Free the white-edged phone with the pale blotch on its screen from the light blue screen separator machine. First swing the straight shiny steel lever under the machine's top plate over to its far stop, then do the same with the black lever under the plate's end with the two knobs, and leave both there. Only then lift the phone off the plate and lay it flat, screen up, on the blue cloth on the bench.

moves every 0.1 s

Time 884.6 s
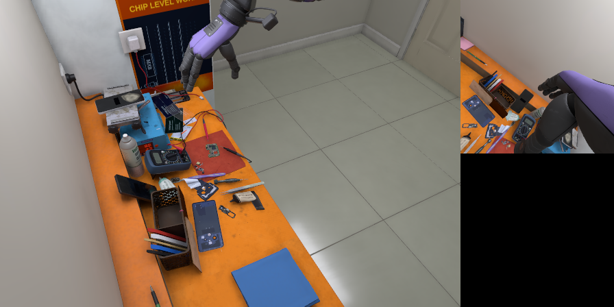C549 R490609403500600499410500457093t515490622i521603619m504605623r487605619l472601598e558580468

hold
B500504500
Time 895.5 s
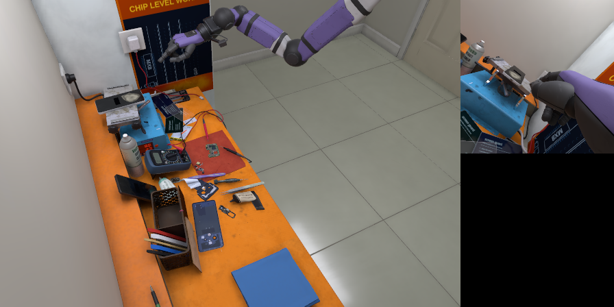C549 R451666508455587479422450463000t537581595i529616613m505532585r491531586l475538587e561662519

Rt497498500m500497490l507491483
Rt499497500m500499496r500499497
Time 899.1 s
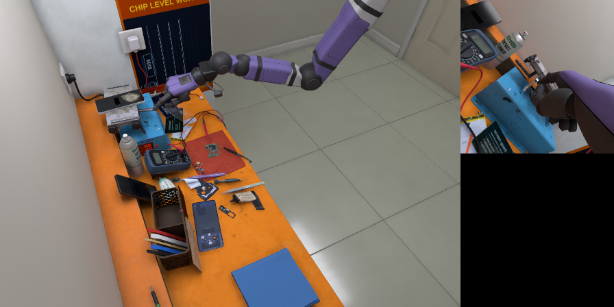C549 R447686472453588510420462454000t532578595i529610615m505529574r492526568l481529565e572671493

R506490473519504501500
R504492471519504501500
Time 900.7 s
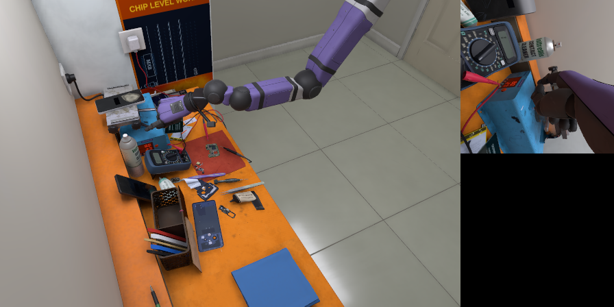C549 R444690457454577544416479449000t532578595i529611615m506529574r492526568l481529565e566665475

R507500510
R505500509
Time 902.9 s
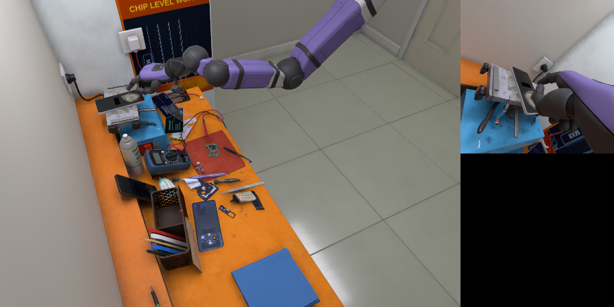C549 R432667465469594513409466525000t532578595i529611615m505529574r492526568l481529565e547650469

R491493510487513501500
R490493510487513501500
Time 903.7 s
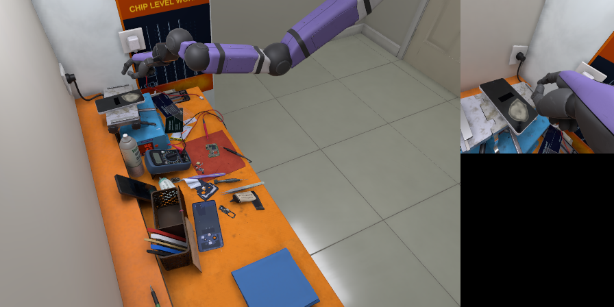C549 R425661472467594489427482566000t532578595i529611615m505529574r492526568l481529565e536638469

R493495508489511501500
R496497505494506501500
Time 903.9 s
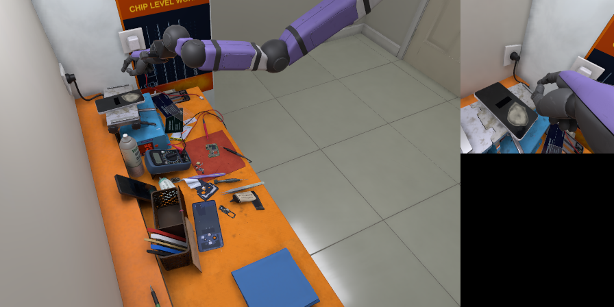C549 R423660474465592483434488574000t532578595i529611615m505529574r492526568l481529565e534635470

R498498502498502500500
hold
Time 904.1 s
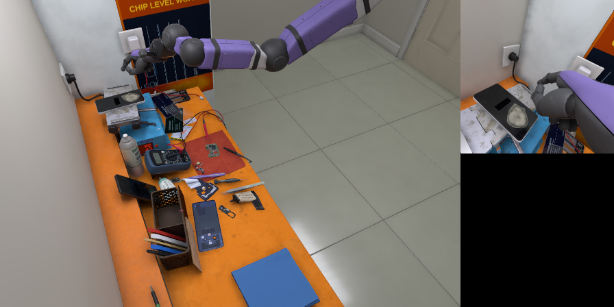C549 R423659474465592483434489575000t532578595i529611615m505529574r492526568l481529565e533635470

hold
hold
hold
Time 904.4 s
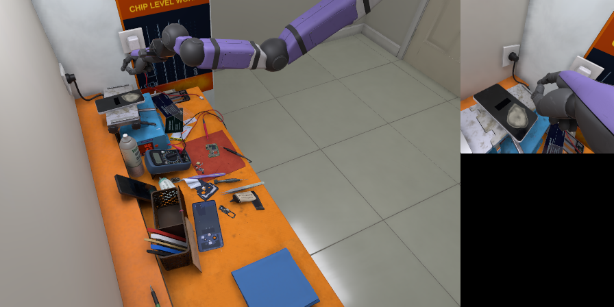C549 R423659474465592483434489574000t532578595i529611615m505529574r492526568l481529565e533634470

Rt500498502i499499501m500500501
Rt499484515i497498502m500504514r500500504l501500501
Rt494455528i495496503m499524538r499506527l500503515
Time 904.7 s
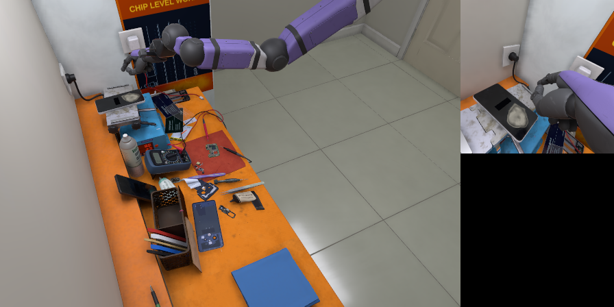C549 R423659474465592483434489574000t532574599i528610616m506529577r492526569l481529565e533634470

Rt489436526i494494502m499551546r496540551l495523535
Rt486433514i495495502m499568534r496566547l491554537
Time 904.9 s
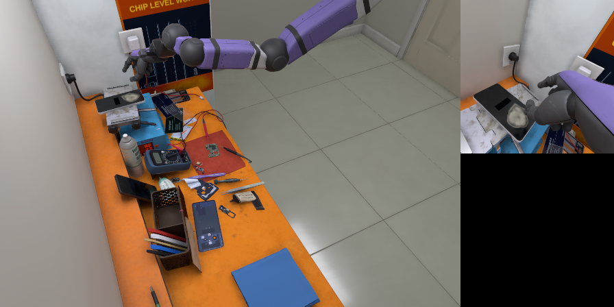C549 R423659474465592483434489574023t528540621i524607618m505550610r490534597l480532581e533634470

Rt487450501m499547514r497570523l492563520
Rt492472497m500525501r500540503l495551500
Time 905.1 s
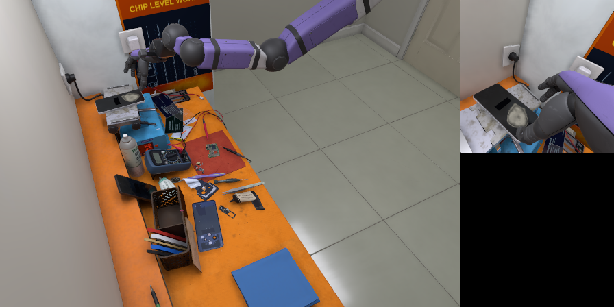C549 R423659474465592483434489574081t519502625i522604619m504593624r487585623l473575606e533634470

Rm500512498r500518497l500523494
Rr500508498l501508496
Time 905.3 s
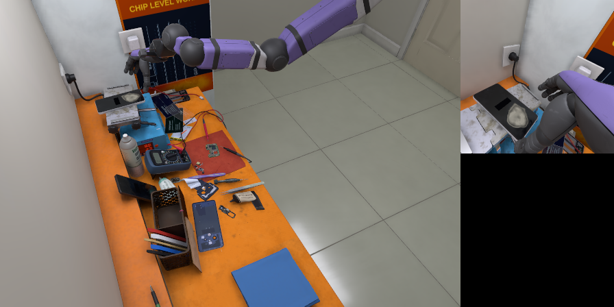C549 R423659474465592483434489574093t515492622i521604619m504600623r488600621l471597601e533634470

R499504499t500502500i500499500m500502499r500503498l501502499
R496510498t500510502i500495502m500496501r500500499
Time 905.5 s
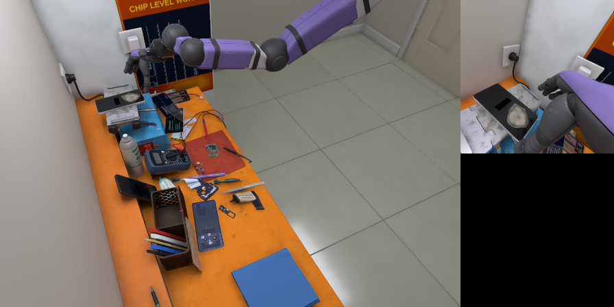C549 R423660474465592483434489574093t515491622i521603619m504604623r488604620l472599600e533635470

R494517497t500503501i500498501m500498501
R492521496t500510502i500495502m500497501
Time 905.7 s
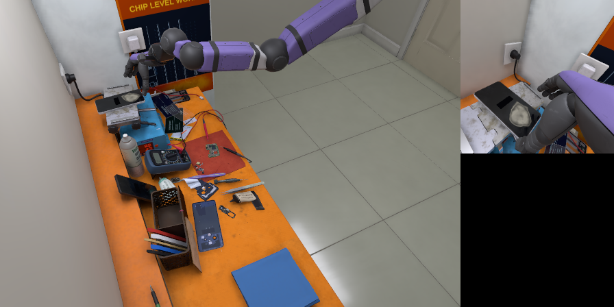C549 R421663473465592483434489574089t515497623i521601620m504601623r488603619l472599600e533635470

R492522495t500498500i500501500m500501500
R495519497t500506500i500498501m500498500
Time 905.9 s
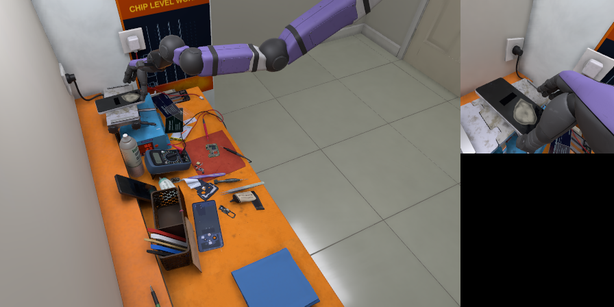C549 R420668472466592483434489574086t515499624i521599620m504600624r488602619l472599600e533635470

R497515499t500494498i500502499m500502499
R499513500
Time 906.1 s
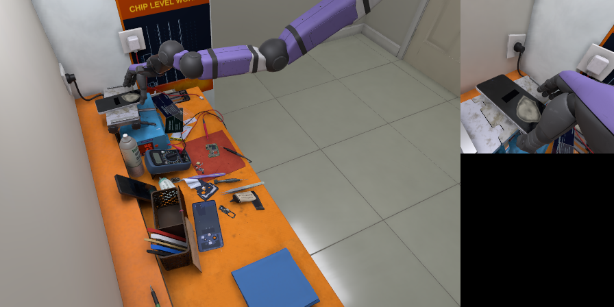C549 R419672472465592483434489574085t515499623i521599620m504600623r488602619l472599600e534635471

R500509499
hold
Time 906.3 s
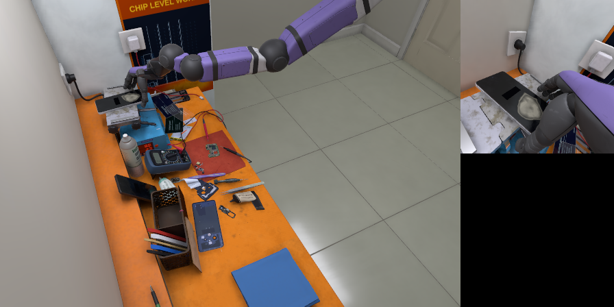C549 R419674472465592483434489574092t515494622i521601620m504602623r488602619l472599600e534636471

hold
hold
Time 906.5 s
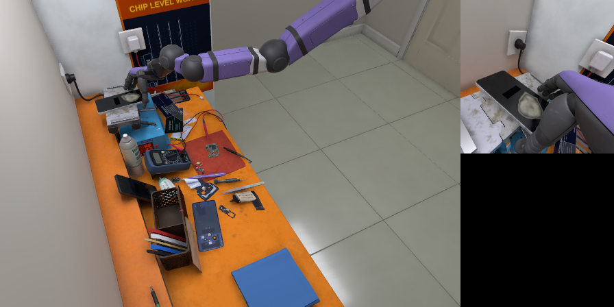C549 R419674472465592483434489574093t515494622i521601620m504602623r488602619l472599600e534636471

hold
Rt501509500r499497500
Rt501511503r498490502
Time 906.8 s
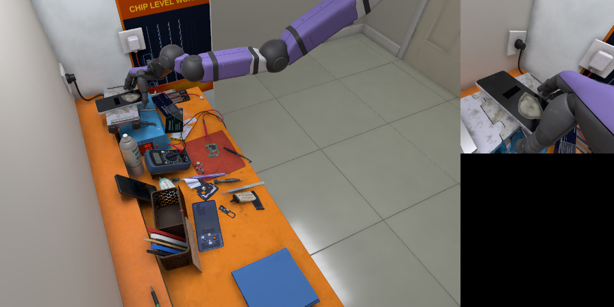C549 R419674472465592483434489574092t515495622i521601620m504602623r487602620l472599600e534636471

R500500500500501500500t502517503r498490502
Rt502514502r499490502
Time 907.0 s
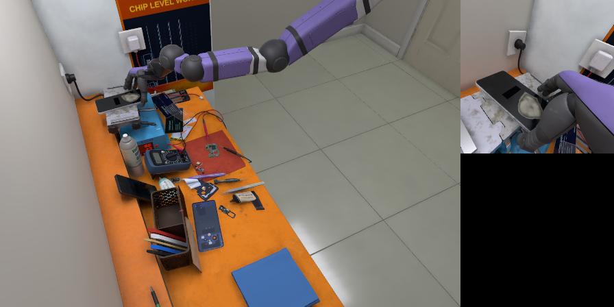C549 R419674472465592483435489575083t516504624i521601620m504602623r486595621l472599600e534636471

Rt501508501r500490501
Rt500504500r501490501
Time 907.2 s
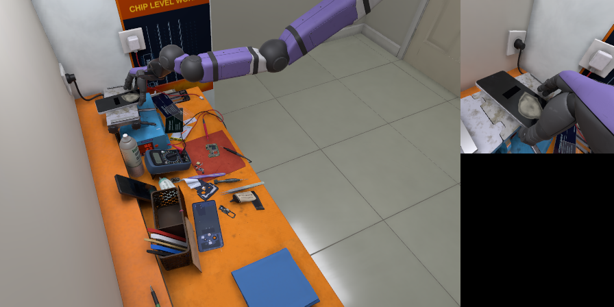C549 R419674472465592483435489575077t517510625i521601620m504602623r486591622l472599600e534636471

Rt500501500r501490501
Rr501490500
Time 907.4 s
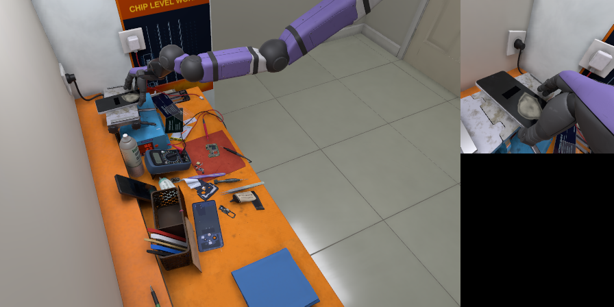C549 R419674472465592483435489575078t518509625i521601620m504602623r486588622l472599600e534636471

Rr500490500
R500500500t499504500r500492500
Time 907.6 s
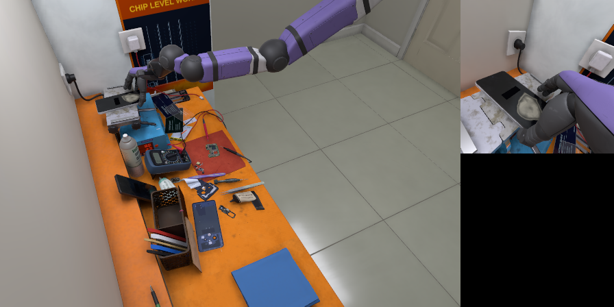C549 R419674472465592484435489575080t518507625i521601620m504602623r486586622l472599600e534636471

Rt498506500
Rr501494500
R501500501
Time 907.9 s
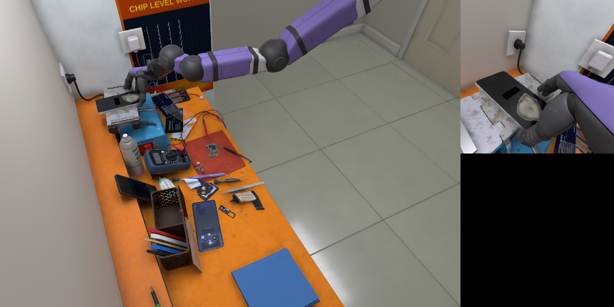C549 R419674472465592484435489575080t518507625i521601620m504602623r486585622l472599600e534636471

R506500504500498500500
R511500507500497500500
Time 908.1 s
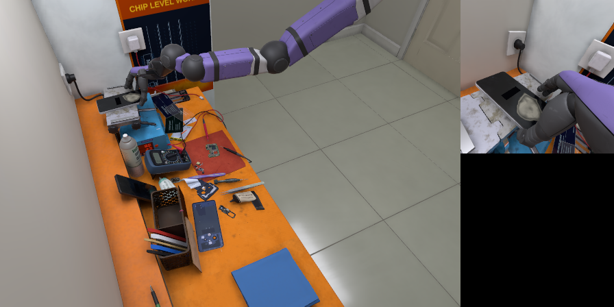C549 R420674472465592483434489574080t518507625i521601620m504602623r486585622l472599600e535637471

R515501509500497500500
R515500508500496500500
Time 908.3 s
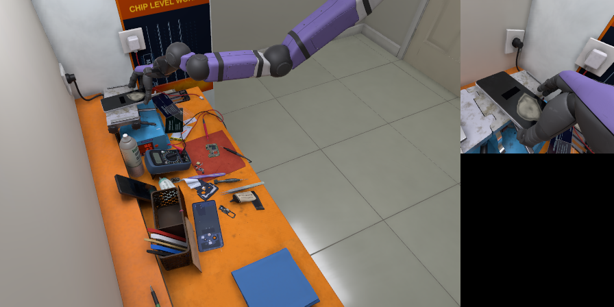C549 R423674475466592482432488572080t518507625i521601620m504602623r486585622l472599600e538642473

R514500508500496500500
R512500508500497500500
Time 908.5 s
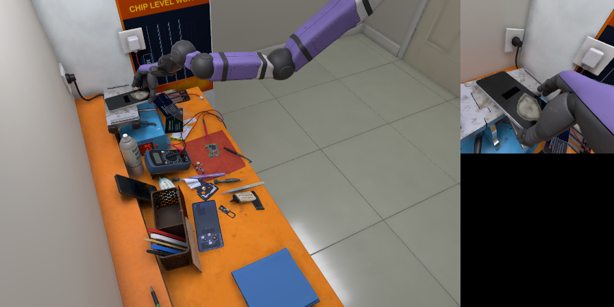C549 R426674476466592481430488570080t518507625i521601620m504602623r486585622l472599600e540646475

R507500505
hold
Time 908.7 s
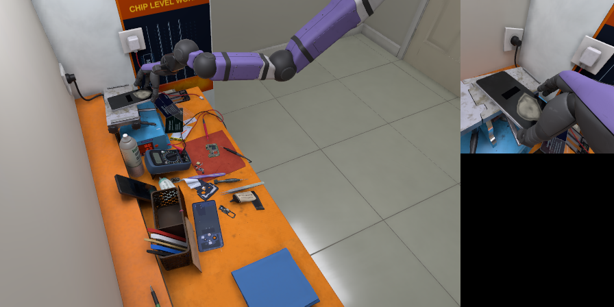C549 R428674477466592481429488570080t518507625i521601620m504602623r486585622l472599600e542648476

hold
hold
Rt497486497r500506500
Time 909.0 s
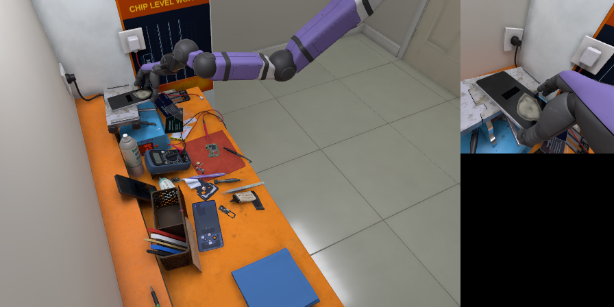C549 R428674477466592481429488570080t518507625i521601620m504602623r486585622l472599600e542647476

Rt497485497r501504500
Rt497486496r501505500
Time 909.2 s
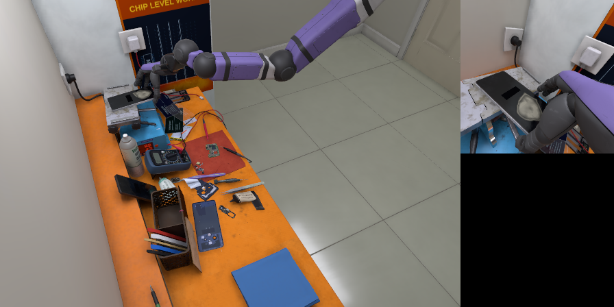C549 R428674477466592481429488570091t516495623i521601620m504602623r486589622l472599600e542647476

Rt499495498r501507499
Rt500499500r500510498
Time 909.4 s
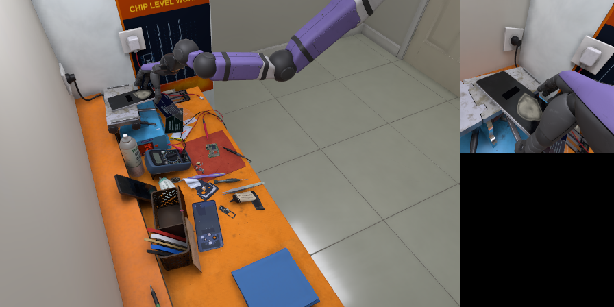C549 R428674477466592481429488570093t515493621i521601620m504602623r487591622l472599600e542647476

Rt501501501r500510498
hold
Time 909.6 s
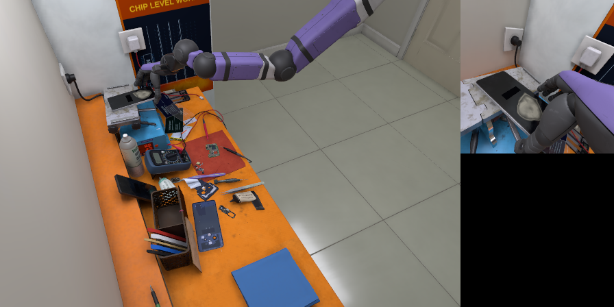C549 R428674477466592481429488570093t516493622i521601620m504602623r487600620l472599600e542647476

Rr501503499
hold
hold
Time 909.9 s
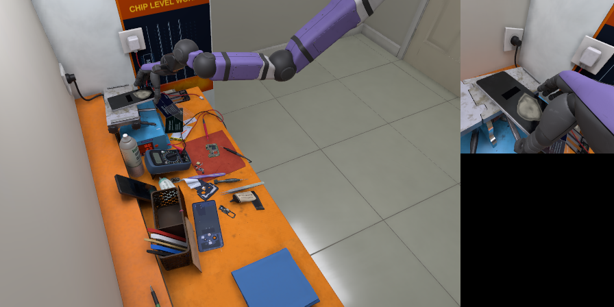C549 R428674477466592481429488570093t516493622i521601620m504602623r488601620l472599600e542647476

R497501499501503496500t499501500i500499500m500499500
R495502498503506492500
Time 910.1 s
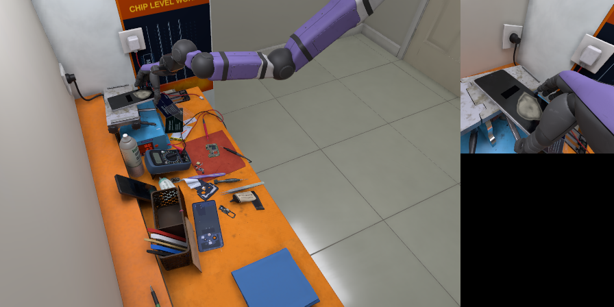C549 R428675477468593482430490571093t516493622i521601620m504602623r488601620l472599600e540645475

R492500497504508490500
R494502499504509489500
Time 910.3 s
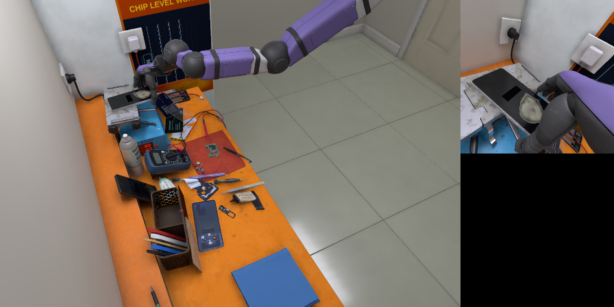C549 R426675477476596487435493576092t515494622i521600620m504601623r488601620l472599600e535637472

R495502499504508489500
R496501498504506491500
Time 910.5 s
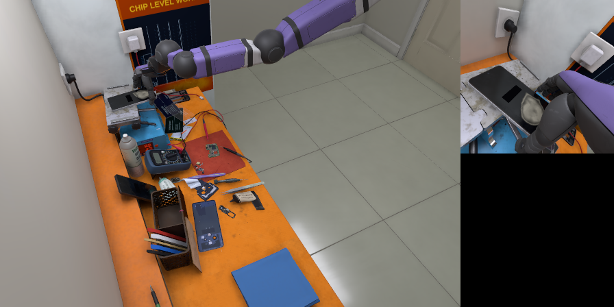C549 R425675477482598491439496579091t515494622i521600620m504601623r488601620l472599600e529627469

R498500499503504494500
hold
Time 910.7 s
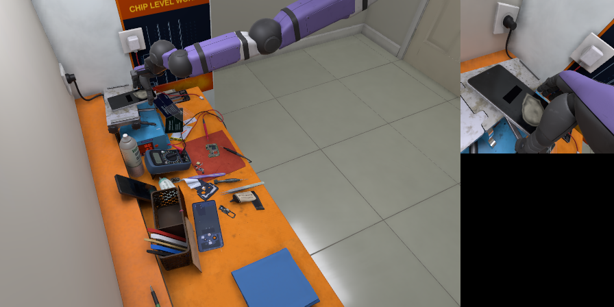C549 R425675476486599493441497580091t515494622i521600620m504601623r488601620l472599600e526618467

hold
hold
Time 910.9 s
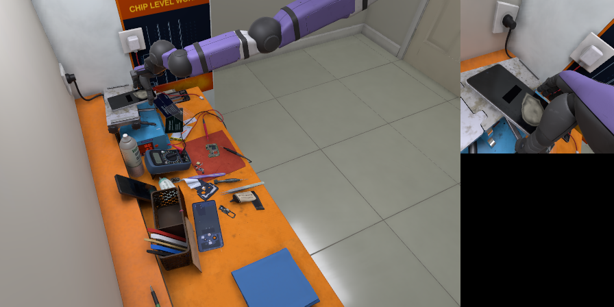C549 R425675477486599493441497580091t515494622i521600620m504601623r488601620l472599600e525617467

Rt500502500i500502500m500497500r500498500l500499501
Rt500504500i500499501m500494501r500496500l500497502
Rr500496500
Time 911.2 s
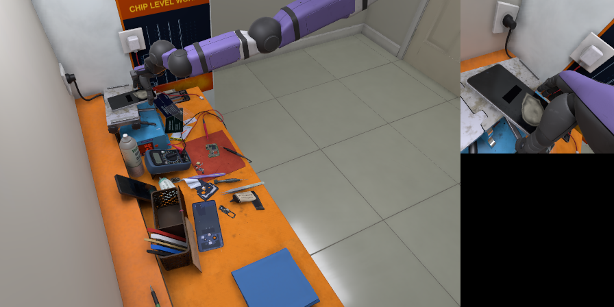C549 R425675477486599493441497580089t515496622i521601620m504599623r488599620l472598600e525617467

Rt500504500i500497501m500495500r500496500l500496502
Rt500504500i500496501m500496500r500496500l500496502
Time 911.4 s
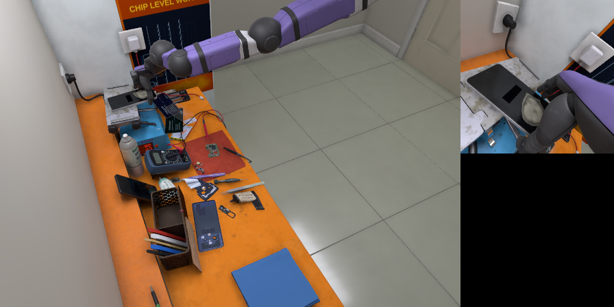C549 R425675477486599493441497580084t515498622i521599621m504595623r488597620l472596601e525617467

Rt500504500i500496501m500496500r500496500l500496502
Rt499504500i500496501m500496500r500496500l500496502
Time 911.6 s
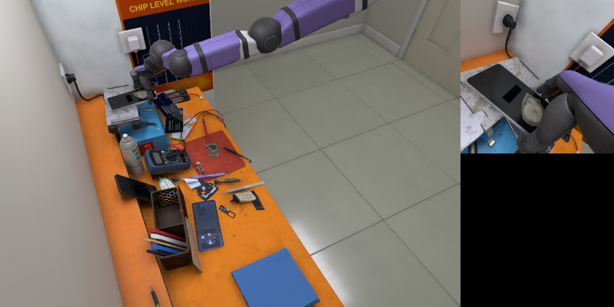C549 R425675477486599493441497580079t516501622i521596621m504593623r488594620l472593603e525617467

Rt499504500m500496500r500496500l500496502
Rm500496500r500496500l500496501
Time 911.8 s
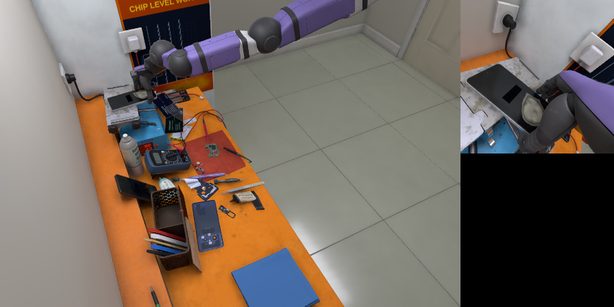C549 R425675477486599493441497580075t515503622i521594622m504590623r488592620l472590604e525617467

Rt500503500i500497501m500495500r500496500l500496501
Rt500498500m500500499r500496500
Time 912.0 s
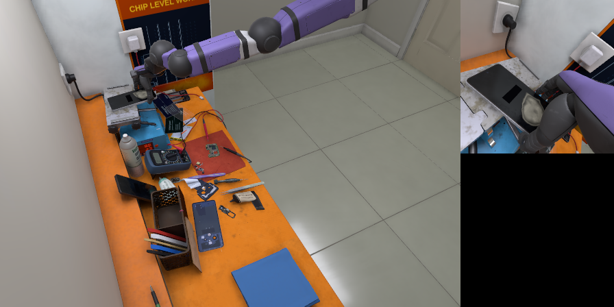C549 R425675477486599493441497580073t515503622i521593622m504590623r488589620l472588604e525617467

Ri500496501m500501500r500496500l500501500
Rt500503500i500499500m500499500l500501500
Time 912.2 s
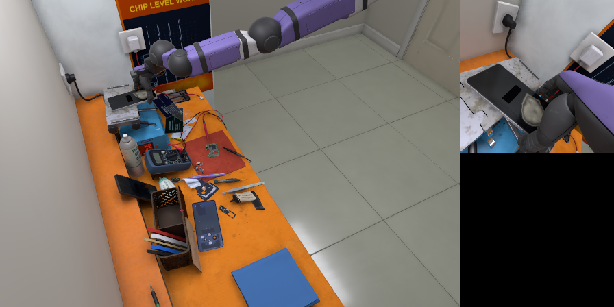C549 R425675477486599493441497580074t515502622i521592622m504590623r488587620l472588605e525617467

Rt501521499i500491501m500494500l501500500
Rt502536495i499483501m500489499
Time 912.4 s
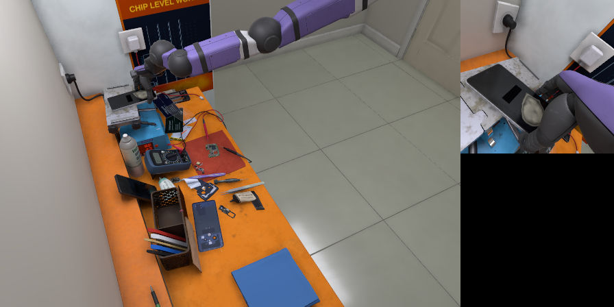C549 R425675477486599493441497580070t515505622i521591622m504589623r488587620l472587605e525617467

Rt503542491i499477501m500487498r500494500l500499500
Rr500493500
Rt502542490i500474501m500484498l500497501
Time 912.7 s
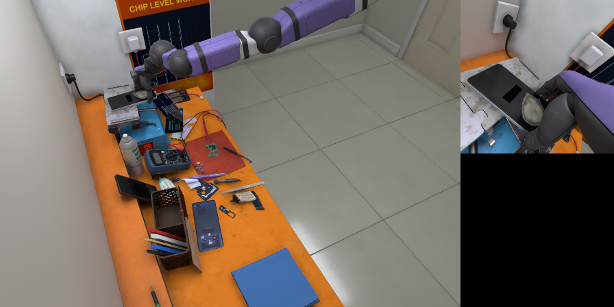C549 R425675477486599493440497580069t516506622i521591622m504589623r488586620l472587605e525617467

hold
Rt502542489
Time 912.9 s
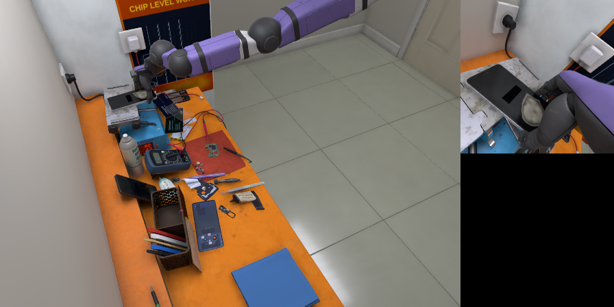C549 R425675477486599493441497580068t516505623i521590623m504588623r488585620l473584606e525617467

Rt502543489i500476500
hold
R500497500
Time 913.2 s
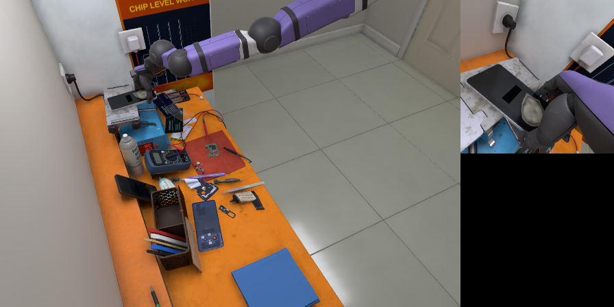C549 R425675477486599493441497580068t516505623i521590623m504588623r488586620l473584606e525617467

R500493500
R500487500
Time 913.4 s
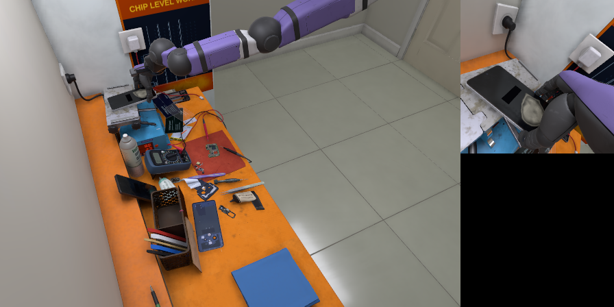C549 R425674477486599493441497580068t516505623i521590623m504588623r488585620l473584606e525617467

R500484500
R499484500
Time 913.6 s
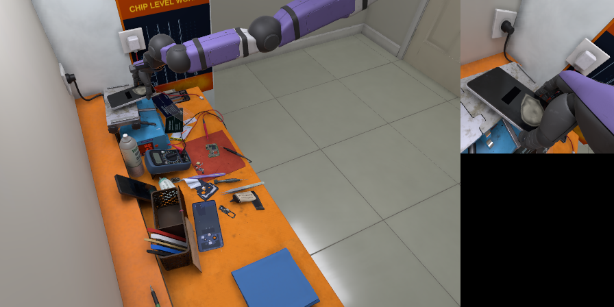C549 R425670477486599493441497580068t516505623i521590623m504588623r488585620l473584606e525616466

R499487500
R500492500
